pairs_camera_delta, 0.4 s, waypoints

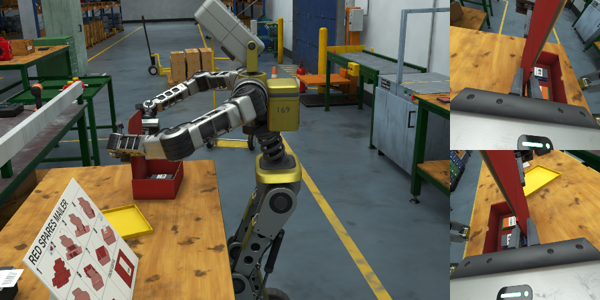R -331 -26 1906, -3 72 -69, -100 2 6, 9. L -339 17 1765, 7 18 98, 100 -1 -7, 10. Base. Camera 1514, -3 -95 -31

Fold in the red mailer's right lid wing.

R: position x=-1 y=+0 z=+0 rotation rx=-0.1 ry=+0.5 rz=+0.3 grip=-9 | L: position x=+1 y=+0 z=-1 rotation rx=+0.3 ry=-0.3 rz=-0.1 grip=+44 | base forward=+0 left=+0 turn_left=+0.0
